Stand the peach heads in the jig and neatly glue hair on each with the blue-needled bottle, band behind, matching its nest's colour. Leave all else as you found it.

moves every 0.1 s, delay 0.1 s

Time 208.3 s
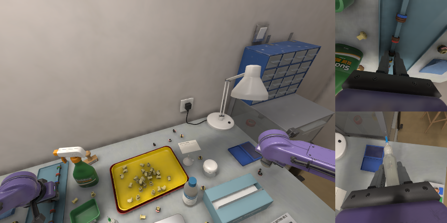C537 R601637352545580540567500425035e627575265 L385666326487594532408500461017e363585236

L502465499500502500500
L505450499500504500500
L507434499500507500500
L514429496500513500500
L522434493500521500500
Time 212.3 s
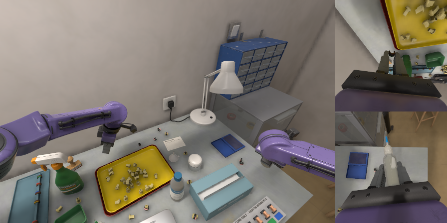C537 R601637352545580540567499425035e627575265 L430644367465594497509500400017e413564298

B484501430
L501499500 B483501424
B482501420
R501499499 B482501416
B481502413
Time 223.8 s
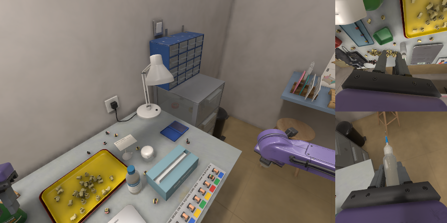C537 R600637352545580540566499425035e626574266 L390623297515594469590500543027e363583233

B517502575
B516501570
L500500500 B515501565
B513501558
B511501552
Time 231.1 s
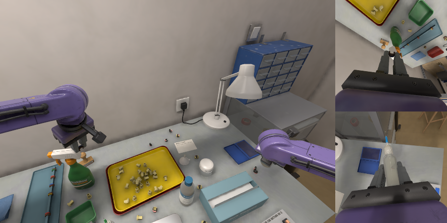C537 R601637352545580540567500425035e627575266 L424608342470594515453499412017e388543269

L514498512502456501500e560472519
L509498507502473500500e541481509
hold
hold
hold
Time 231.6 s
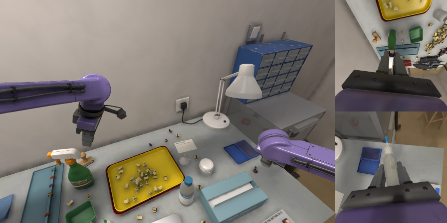C537 R600637352545580540567500425035e626575265 L429608346465594497508500400017e408533277

hold
hold
B500500498
L500500500 B498500492
B496500484
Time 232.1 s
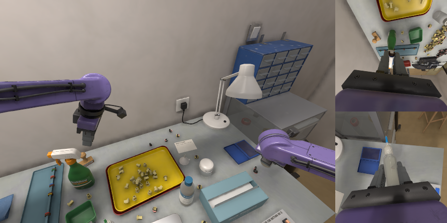C537 R601637352545580540567500425035e627575265 L429607346466594497509500400017e409532277

B494500474
R502500498 L502499499 B492500465
B490500457
B489501449
L501499500 B487501442
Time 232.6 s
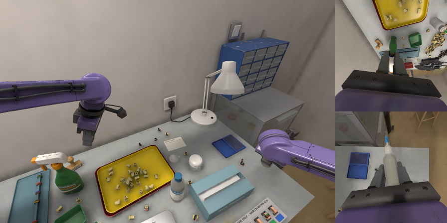C537 R601637351545580540566499425035e627575265 L429608346466594497509500400017e409532277

R500499499 B485501435
R501499499 B484501430
B483501424
B482501420
L500500500 B481502416
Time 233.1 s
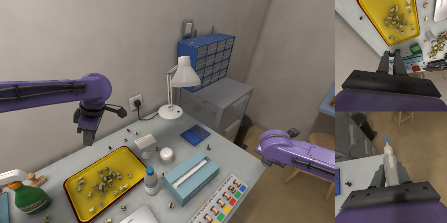C537 R601637351545580540567500425035e627575265 L429607347466594497509500400017e409532278

R500499499 B480502413
B480502411
B480502412
L500500499 B480502412
L500500500 B480502413
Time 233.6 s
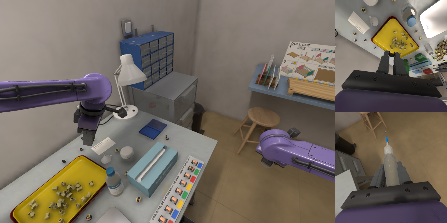C537 R601637351545580540567500425035e627575265 L429607347466594497509500400017e409533278

B480502415
B481502417
B482502421
B484501426
R499500500 B485501432
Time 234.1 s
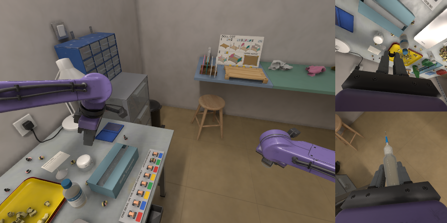C537 R601637351545580540567500425035e627575265 L430607347466594497509500400017e409532278

B486501437
L498500500 B487501443
L499500499 B489501451
R499500500 B491501460
L498501500 B493501468
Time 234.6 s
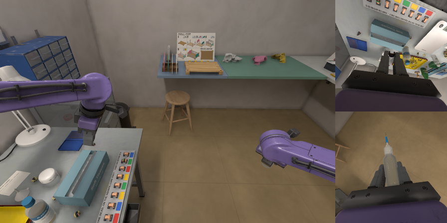C537 R601637351545580540567500425035e627575265 L429607347465594497509500400017e409532278

R498500501 L498501500 B495501477
R498499501 B497501486
R498499502 L498500499
hold
hold
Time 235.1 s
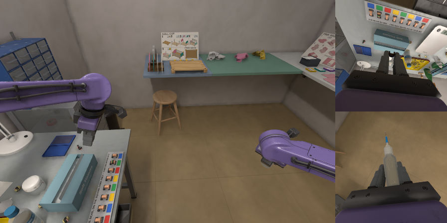C537 R601637352545580540567500425035e627575265 L429607347466594497509500400017e409532278

hold
hold
L501509505e506501505 B500500500
L500521511e515503511
L500539522e525510522
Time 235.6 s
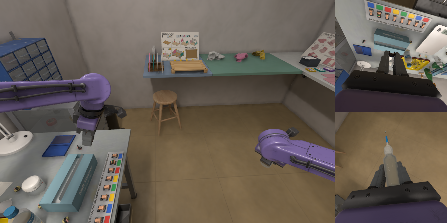C537 R600637352545580540567500425035e627575266 L429608347466594497509500400017e409532277

L501553531
L502563537
L502568540
L501570541e518553541
L501571541e518560539
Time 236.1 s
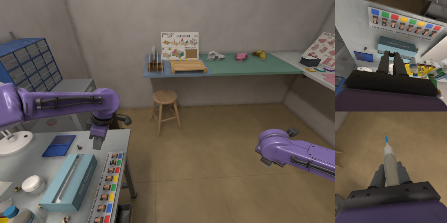C537 R600636352545580540567500425035e627575265 L429627358465594496509499400017e419541289

L501571540e519566535
L501569539501501500500e522570529
L501559533
L501546526
L501528516
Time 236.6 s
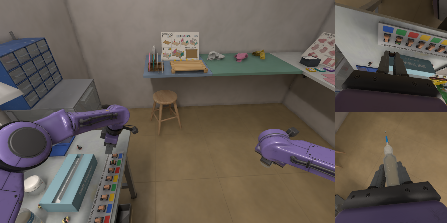C537 R600637352545580540567500425035e627575265 L430654373465594496509499400017e427566302

hold
hold
hold
hold
L500505499
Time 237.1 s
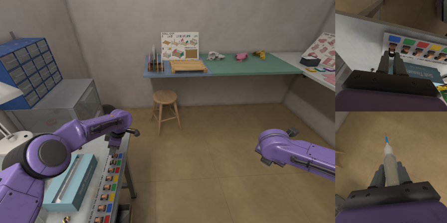C537 R600636352545580540567500425035e627575266 L430661377465594497509500400017e430575304

L499508499500500501500
L499511499
L500510500
L500508500
L501507500
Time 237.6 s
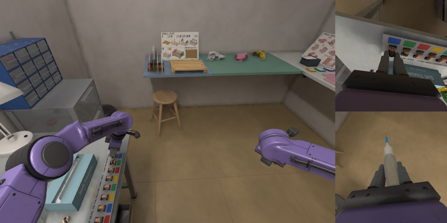C537 R600636352545580540567500425035e627575266 L430663377465593497509500400017e431577305

L500507500
L500508500
L500506500
hold
L501503500
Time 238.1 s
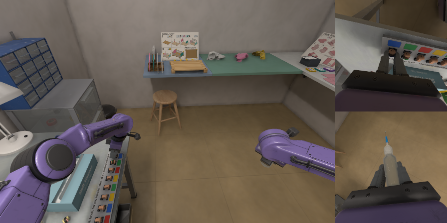C537 R600636352545580540567500425035e627575266 L430666377464593497509500400017e432579305

hold
hold
L500500500
hold
hold
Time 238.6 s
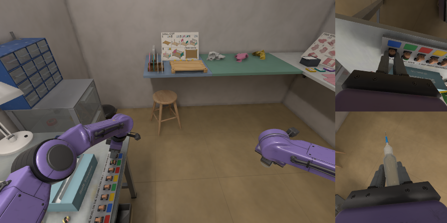C537 R600636352545580540567500425035e627575266 L430666377464593497509501400017e432579305

hold
L500500500
hold
hold
hold
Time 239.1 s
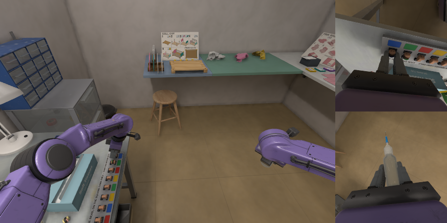C537 R600636352545580540567500425035e627575266 L430666377464593497509500400017e431579305

L500500500500500500510
hold
hold
L500497500
L501494500
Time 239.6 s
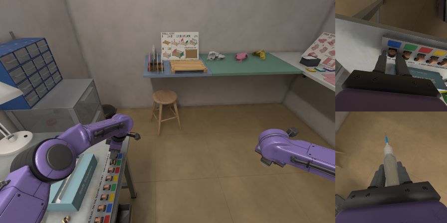C537 R600636352545580540567500425035e627575265 L430666377464593497509500400027e431579305

L501489500
L501484500
L500479496
L500476489
L500467478
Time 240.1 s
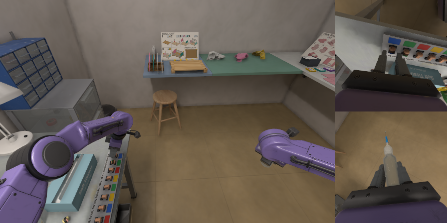C537 R600636352545580540567500425035e627575265 L430662377464593497509500400027e431575304

L500456467e480441483
L501445458e477433475
L501439453499500500500e476432467
L501437451e479436463
L501437451e481441459
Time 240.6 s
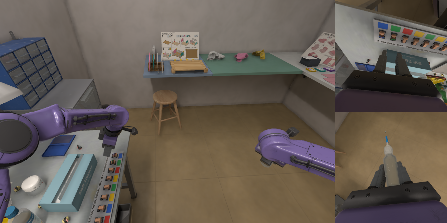C537 R600636352545580540567499425035e627575266 L430645365464593498508501400027e424553297

L501444456e484451461
L501455463e488463467
L501470475
L500483486
hold
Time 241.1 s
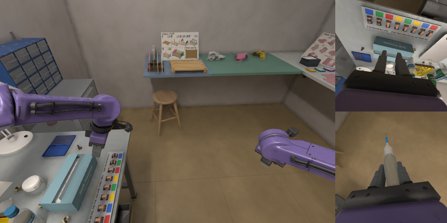C537 R600636352545580540567500425035e627575266 L431625349464593498508501400027e418535284

hold
hold
hold
B500500501
B501500505
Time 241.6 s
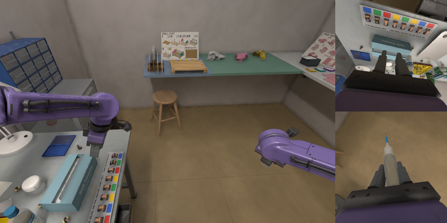C537 R600637352545580540567500425035e627575266 L431623348464593497508500400027e417533282

B503500513
B505500523
R498500501 B507500532
L498501500 B509500540
B512500548
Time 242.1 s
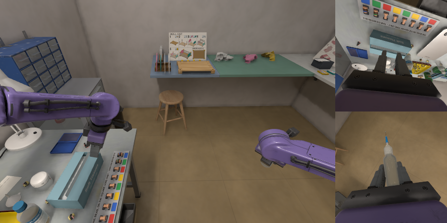C537 R600637352545580540567500425035e626575266 L430623348464593497508500400027e417533282

B513501556
R499500501 B515501563
L498500500 B516501569
B517501574
R499499501 B518501580
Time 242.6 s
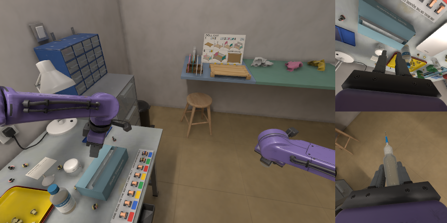C537 R600637352545580540567500425035e626574266 L430623348464593497508500400027e417533282

R499499500 B519502584
B520502586
B520502588
B520502588
L500500499 B520502589
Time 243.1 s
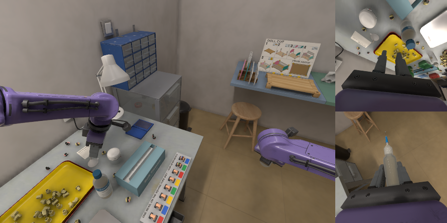C537 R600637352545580540567499425035e626574266 L430623347464593497508500400027e417533282

B520502587
R499499500 B520502586
B520502583
B519502579
B517501574
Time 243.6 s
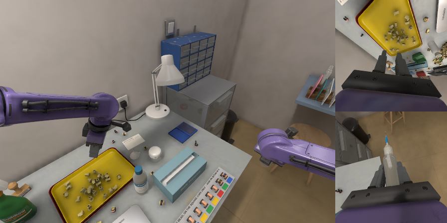C537 R600637352545580540567499425035e626574266 L430623347464593497508500400027e417533282

B515501569
R501499498 B514501563
B513501557
B511501548
B509501540
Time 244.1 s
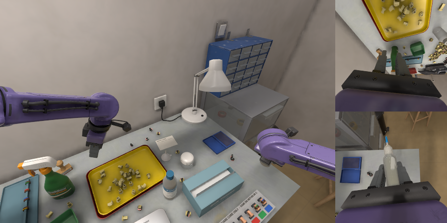C537 R600636352545580540566499425035e626574266 L430623347464593497508500400027e417533282

R501500499 L501499500 B507501531
B505501523
R501500498 B503501514
R502500498 L502500500
hold
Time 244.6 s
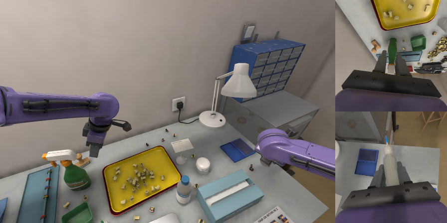C537 R600637352545580540566499425035e627574266 L430623348464593497508500400027e417533282

hold
hold
hold
R499499489496500505500 L505501495500510500500 B500500500
R498498476491500510500 L512502488500521500500
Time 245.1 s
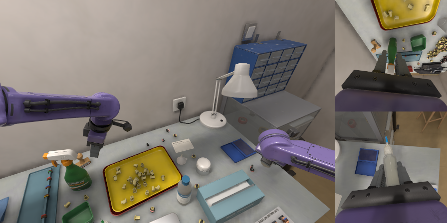C537 R601637352545580540567500425035e627575265 L431623348464593497508500400027e418533282

R496496454483500519500 L523504478500539499500e481491482
R492496437477499526500 L532505468500554499500e471493478
R486497426472498532500 L539507463500565499500e463498477
R479498423469498534500 L543507461500569499500e460503479
R472499425468498535500 L546507461499571499500e460510483
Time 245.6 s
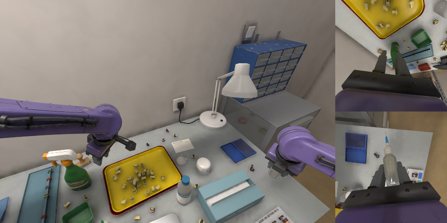C537 R599636335524595522567500426035e630584252 L439625340468594514459500409027e410531276

R466499428468498534500 L548508461499571499500e461516488
R459498431467498534500 L549508461498571499500e463522493
R453498434467498534500 L550508461498571499500e467526498
R446499438467498534500 L551508462498571500500e472528503
R443502443468498534500 L551508462499571500500e478529508
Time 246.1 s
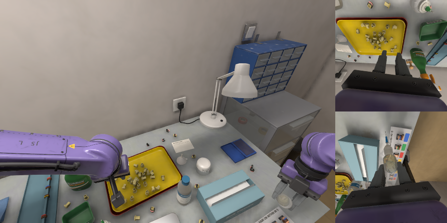C537 R586636307479596480569500427035e631593242 L458628324494594533402500482027e396537272

R449504453472499529500 L552508463499571500500e486530514
R460504464478499522500 L553508464498571500500e493529520
R475503478486500514500 L554509465498571500500e503529526
L554509466498571500500e511528531
R495501496 L555509467498571500500e520530537
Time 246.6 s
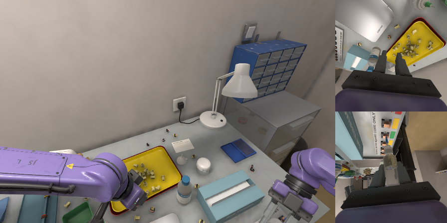C537 R568637290449570450570500429035e631594241 L478631310522595523429499571027e391547277

L555508468499571500500e530530540
L555508469499571500500e540533543
L555508471499571500500e550534543
L555508472499572500500e559535541
L555508474499572500500e566533536
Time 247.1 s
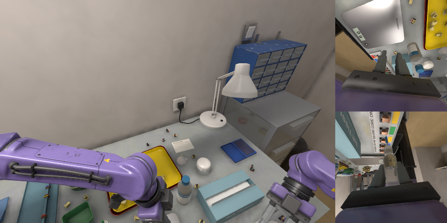C537 R567637289447568449570500428035e631594241 L499634298530595495517500598027e403558292

L555508475500572500500e574532530
L553507477500569500500e577529522
L545506481500559499500e568526514
L534505485500546499500e554520507
L521503491500529499500
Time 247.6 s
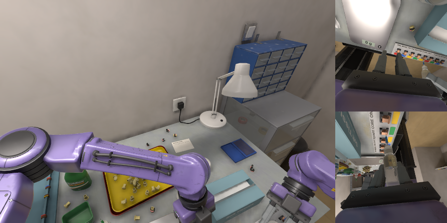C537 R567637288447568449570500428035e630594241 L520637288512596473590501544027e430570304

hold
hold
hold
hold
R495502497
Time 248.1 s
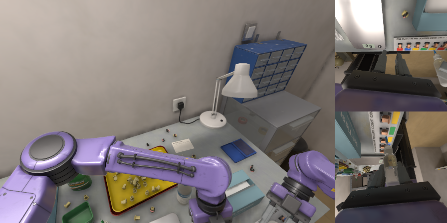C537 R567637289447568449570500428035e631594241 L525638286506595471598500519027e439574304

R491503495
R487505492
R486505492501500499500
R489504494
hold
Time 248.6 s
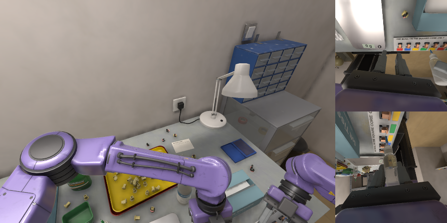C537 R564638287447568449570500428035e631594240 L525638286506595471598500520027e439574304

hold
hold
hold
R500499500500500500507
hold
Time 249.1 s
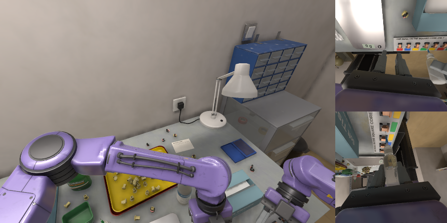C537 R562639286448569449570500428035e631594240 L525638286506595471598500520027e439574304

hold
hold
hold
hold
hold
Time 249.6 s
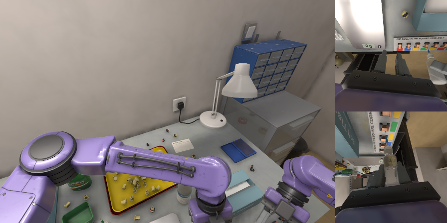C537 R562639286448569449570500428034e631594240 L525638286506595471598500520027e439574304

hold
hold
R508500504500500500509
R517500508
R525500512
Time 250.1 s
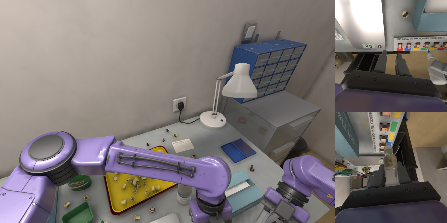C537 R562639286448569449570500428034e631594240 L525638286506595471598500520027e439574304

R526500513
R519500510
R511500506
R504500502
hold
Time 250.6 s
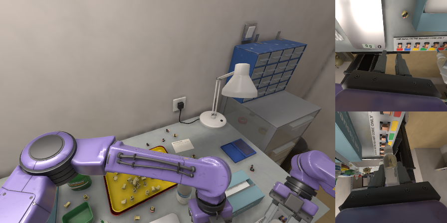C537 R570639290448568449570500428035e631594241 L525638286506595471598500520027e439574304

hold
R500500500500500500507
hold
hold
hold
